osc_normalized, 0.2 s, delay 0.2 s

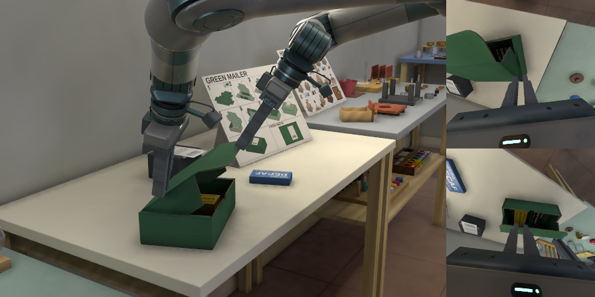R 547 28 969, 54 9 -84, -17 99 0, 14. L 645 228 918, 28 -23 -93, -13 95 -28, 14. Base. Camera 130 1098 1278, 38 -88 -27, -92 -39 -2

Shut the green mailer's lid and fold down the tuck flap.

[0.000, 0.000, 0.000, 0.000, 0.000, 0.000, 0.79, 0.160, -0.213, -0.113, -0.050, 0.066, -0.022, 0.79, 0.000, 0.000, 0.000]
